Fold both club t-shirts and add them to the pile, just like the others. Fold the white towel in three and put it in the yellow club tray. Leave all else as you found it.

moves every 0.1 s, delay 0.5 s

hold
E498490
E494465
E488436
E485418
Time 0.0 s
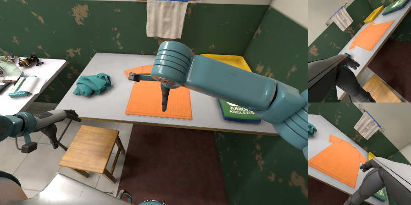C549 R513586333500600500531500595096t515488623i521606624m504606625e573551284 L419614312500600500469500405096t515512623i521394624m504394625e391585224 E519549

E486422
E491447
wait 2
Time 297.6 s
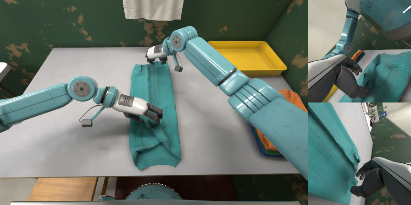C555 R505607381512587548403502522031t515524625i521570626m504570625e563569297 L496604302543590501411542516048t515485624i521422626m504422625e392569276 E500556

R499499500 L505499500497492508500
R498499500 L505499500497491508500
R498500500 L504499500498491508500
R498500500 L504499500498491507500
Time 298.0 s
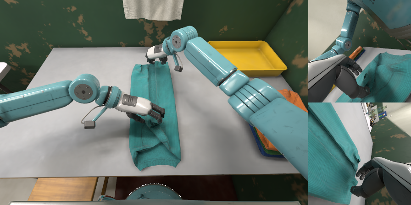C556 R504607381512587548403502522031t515524625i521570626m504570625e563569297 L498604303535594502406535506048t515485624i521422626m504422625e393565280 E500556

R498500500 L504500500498491507500
R498500500 L504500500498491508500
R498500500 L504500500498492508500
R497500500 L504501499499492508500
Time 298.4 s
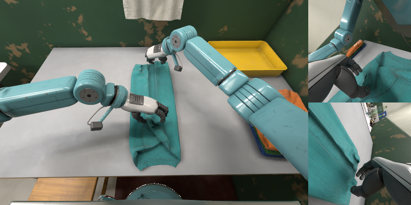C555 R504607381512587548403502522031t515524625i521570626m504570625e563569298 L500604303524597502403524495048t515485624i521422626m504422625e396563283 E500556

R497500500 L503504499499491508500
R497500500 L503506499500491508500
R496500500 L503507499500492509500
R495500500 L503507499500492509500
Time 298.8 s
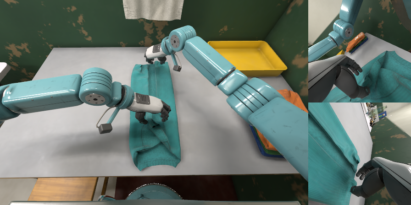C555 R503607381512587548403502522031t515524625i521570626m504570625e562569298 L501604303513599501403513481048t515485624i521422626m504422625e400563287 E500556

R494500500 L500505499500493507500
R494499500 L497503497500496504500
R493499500 L490502494500498503500
R493498500 L482502491
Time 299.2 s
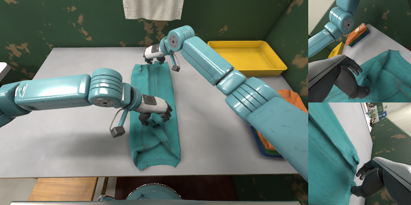C555 R502607381512587548403502522031t515524625i521570626m504570625e561568298 L502605302501600501405501468048t515485624i521422626m504422625e406564290 E500556

R493498499 L477501489t500499501i500501500
R493497498 L477500488500499499500
R495496498i500501500m500501501 L478500489500498499500t500498500m500501500
R496495497 L479500489500497499500e478495486
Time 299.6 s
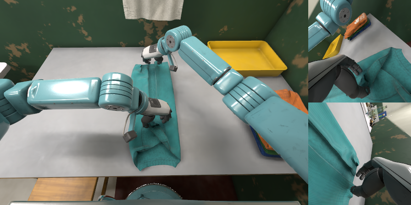C556 R499607381512587548403502522031t515524625i521570626m504570625e559568298 L502607302491600500409492460048t515485624i521422626m504422625e411564293 E500556

R497495497t500499500m500501500 L482500491500496499500i500501500
R498495497 L485499493500497500500
R499496498 L489499495500498500500
R500497499 L493499496
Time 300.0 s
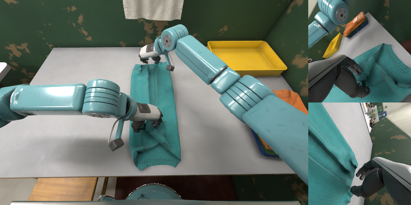C555 R497606381513587548403502522031t515524625i521570626m504570625e557567298 L493608297490600500410491458047t515485625i521423626m504422625e403564288 E500556

R500499499 L496500498500499500500
hold
hold
hold
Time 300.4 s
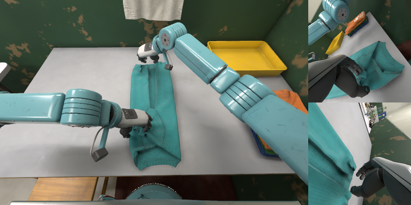C555 R495604380512587548403502522033t515523625i521570626m504571625e557567298 L485608293491600500412492454045t515483624i521423626m504423625e395563283 E500556

R500497500 L500498500
R500489500e497490498 L500491500e501501492
R500480500e493480494 L500482499501500500500e502498486
R499474498501500500500e491475492 L500476499e502491486
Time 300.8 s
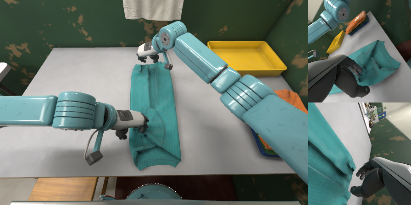C555 R495603379512587548403502522033t515523625i521570626m504571625e557567298 L483608292492600500412493452044t515483624i521423626m504423625e393562281 E500556

R500473498e491474493 L500473499e503487489
R500475501e491473494 L500474501e503486490
R500478501e490473494 L500478500e502486490
R500480500e490474494 L500480500e502486490
R500481500e490474494 L500481500e503487490
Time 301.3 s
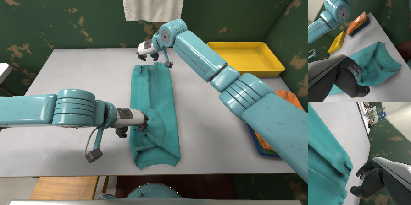C556 R495602381512587548403502522033t515523625i521570626m504571625e556566299 L483607294492600500412493452044t515483624i521424626m504423625e393565280 E500556

R500487500e488474493 L500485501e503489488
R500495500499500500500e490483495 L500493501499500500500e502496490
Le501502495
R500502501
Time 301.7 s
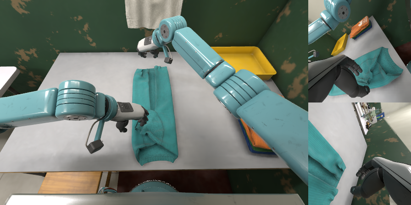C556 R495601385512587548403502522033t515523625i521570626m504571625e552564300 L483606298492600501412493452044t515483624i521424626m504423625e394569280 E500556

hold
hold
R502498497
R505499493499501500500 L500500500500500499500
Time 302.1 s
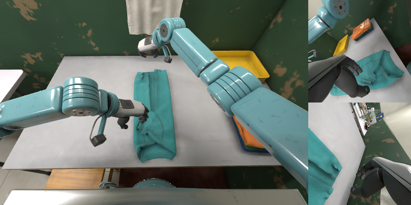C555 R495603389512587548402501522033t515523625i521570626m504571625e548563301 L483608302491600500412493453044t515483624i521424626m504423625e396574279 E500556

R510501487497502501500e522514497 L500501499
R514502480496503502500e529519495 L500501498499499499500i500501500
R519502472495504503500e533524490 L500501498499499498500t500499500m500501500
R521503467494505504500 L500501498499500498500
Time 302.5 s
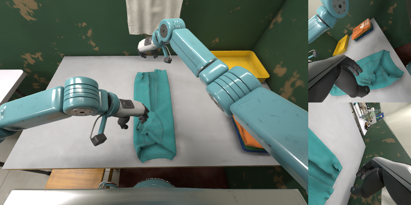C555 R495604389512587548403502522033t515523625i521570626m504571625e547563301 L483608302492600500412492452044t515483624i521424626m504423625e396574278 E500556

R521503464493505504500 L499503497499500498500t500496500i500503500m500502500
R521504464492505504500 L500504497499499498500t500499500i500501500
R520504464493505504500 L500504496499499498500
R518505463493505504500 L500503495498499498500
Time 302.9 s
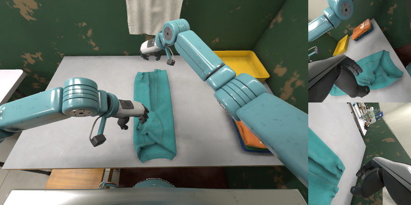C556 R499604383512589545403501525033t515523625i521570626m504571625e556569300 L483608301493600499412493452044t515483624i521424626m504423625e395574278 E500556

R516506463492505504500 L500504495498499498500
R515506464492506503500 L501505495499499497500i500501500
R514506464493506503500 L501505494499500498500t500499500
R512506463493505504500 L500505493499500498500m500501500
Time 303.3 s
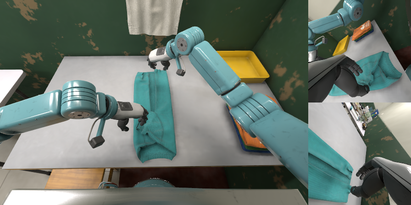C555 R508605368510593535405498532033t515523625i521570626m504571625e569580293 L483610300496600498413495452040t515481624i521426626m504425625e394575276 E500556

R510507463492505504500 L501505494499499498500t500496500i500503500m500502500
R508507464493505504500 L501506494498499498500t500499500i500501500m500501500
R506507464493505503500 L501506493498500498500
R505507464493505503500 L501506493499500498500
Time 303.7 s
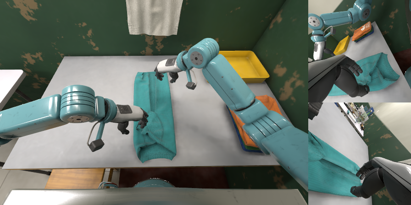C556 R515608352507596525408497539033t515523625i521570626m504571625e579587284 L483611298500600495413497450041t515481624i521426626m504425625e393576273 E500556

R503507464493505504500 L501506492499499498500
R501508463492505504500 L502506492498498498500i500501500
R500508461492505504500 L502506490497498498500t500499500m500501500
R499508460493505503500 L503506489497499498500
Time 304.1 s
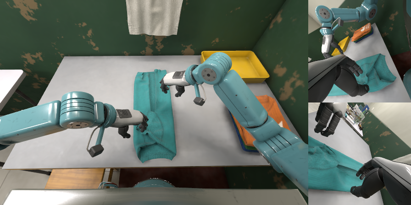C555 R519611336503599515412496547033t515523625i521570626m504571625e586593274 L484614295503600493414499450037t515479624i521428626m504427625e392577271 E500556

R498509459493504503500 L504507488498499498500t500496500i500503500m500502500
R498510460492504504500 L505508488498499498500t500498500i500501500
R497511461492505504500e503508467 L505509488497498499500t500499500
R496513463493504503500e501507466 L505510488497498499500
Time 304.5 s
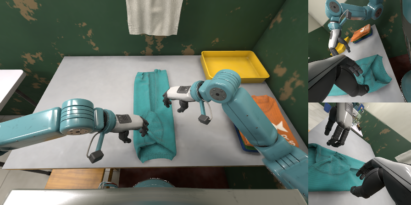C555 R520614319498600505416496554033t515523625i521570626m504571625e591598263 L485616292506599491414500449038t515480624i521428626m504427625e391579268 E500556

R496515467494504503500e502504468 L504513488498499498500
R496517471495503503500e503502470 L503515490498499499500
R497520478 L502517492
R497520484 L501518495
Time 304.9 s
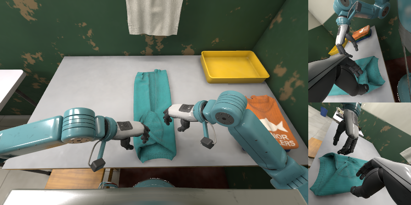C555 R519618301493600495420498560033t515523625i521570626m504571625e594601251 L486619287509599488415501447033t515477624i521430626m504428625e391581265 E500556

R498516490499500500500 L501514496
R499511494 L500509498
L500504500
hold
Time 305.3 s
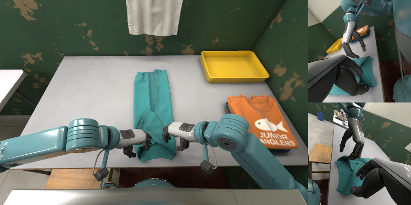C555 R518624287488598486424500565033t515523625i521570626m504571625e595603237 L488625282511598484416500445033t515477624i521429626m504429625e392585261 E500556

hold
R500500500501500500500 L500501500500500499500
R500504500502501501500 L500504499501500498500
R500507499503501503500 L500507499502499496500
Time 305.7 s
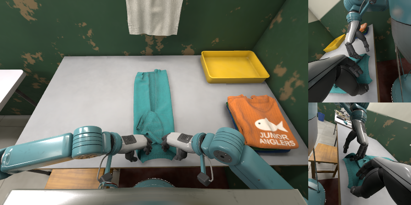C555 R517631281487598485424500565033t515523625i521570626m504571625e596603230 L489631280511598484417500445033t515477624i521429626m504429625e392587258 E500556

R500508498503501504500 L500508499503499496500
R500508499503501504500 L500508500503499496500
R500507499 L501506499
R500504500 L501503499
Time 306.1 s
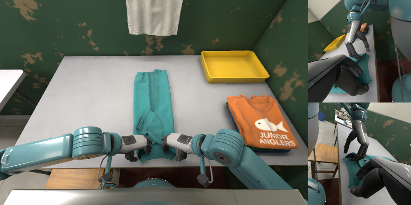C556 R517631281487598486424499565033t515523625i521570626m504571625e596603230 L489631280512598484416501445033t515477624i521429626m504429625e392587258 E500556

R500503500 L501502500
R500503500500500500500m500501501 L500503500
hold
L500502500t500499500
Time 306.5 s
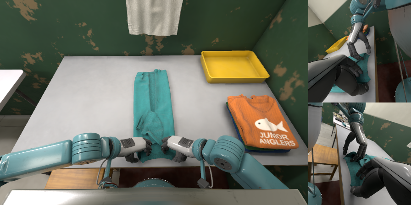C555 R517634281482598490425493566033t515523625i521570626m504571625e598601225 L489635280517598488417508444033t515477624i521429626m504429625e390587254 E500556

R500502500
hold
Rm500502501 Lm499500500
Rt500502500i500499500m500500501 Lt500498500i500502500m499502500
Rt500505499i500497499 Lt500497500i500504500m500501500
R499502501t501509498i500494499m500498500 L501502501t501492498i500507498m500503499
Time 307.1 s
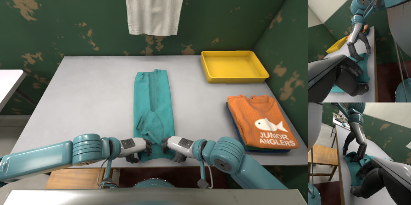C555 R516635281481598491425492566033t515523625i521570626m504570625e598601224 L489635280517598488417508444034t515478624i521429626m504429625e390587254 E500556

R498502501t501514497i500490498m500496499 L502502501t501484496i500511497m501505498
Rt502519495i499487497m500494499 L502502502t501484496i500510497m500506498
R499501501t502521493i499486496m500492498 L502501501t501483495i500510497m500507498
R498502501t501516494i499489496m500493498 L502501501t501487496i500508497m500506499
R498502501t500509497i500493498m500494499 L502502501t501490497i500507498m500506499
Rt500504499i500495499 Li500507498
R499502501 L501501501t501489496i499510497m500505499
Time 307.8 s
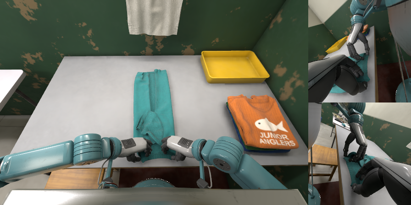C555 R516635282481598491425492566017t516533622i521563624m504567624e598601225 L490635280517598488417508444017t516467622i521439624m504433624e391588254 E500556

R498502501i500494498m500497500 L502502501t501488496i499511497m500505500
R498502501t501503499i500494498
R499502501t501506499i500492498m500498501 L501502500500500500500t502487495i499512496m500505500
R499502501t501508497i500491497m500498500 L501502501i499513495
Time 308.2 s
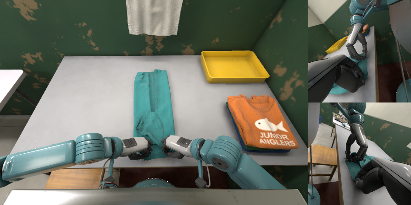C555 R515635282481598491425492566000t516547619i520555622m504560622e597602225 L491635280518598488417508444001t516457620i521443622m504439622e392588254 E500556

R499502501t502510496i499490496m500497500 L502503501t502485494m500505499
Rt502512495i499488495m500497500 Lt502484493i500514494
R499502500t502512495m500497500 L500502500t502483493m500504499
Rt502513495i499487495m500497500 Li500515494
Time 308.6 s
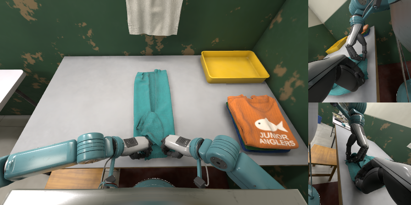C555 R514635283481598491425492566000t516546619i521555623m504556622e596602226 L491635281518598488417508444000t516457621i521444624m504443622e392589255 E500556

R500503500 Lm501504499
Rt503513494i499486494m500497500 Lt502482492i499515494m501505499
Rt503514494i499485494m500496500
hold
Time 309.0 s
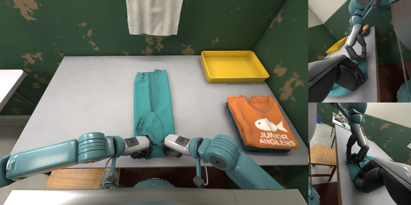C555 R514635283481598491425492566000t515547620i521555624m504554622e596603226 L492636281518598488417509444000t516458621i520445624m504445622e393589255 E500556

Rt503514493 Li498512495m500506499
R501503499t503515492i499485493m501496499 Lt502484493
Lm500506498
Rt503515493 Lt502483493i498513494
Li499514494m501506498
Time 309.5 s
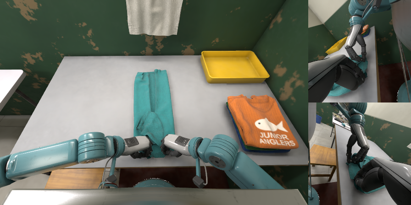C555 R514635283481598491425492566000t515548620i521554624m504552622e595603226 L492635281518598489417509444000t516455621i522449623m504445623e393589255 E500556

Lt503483492
Lt503482492i499515493m501507498
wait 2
Rt503515492 Li501516493
hold
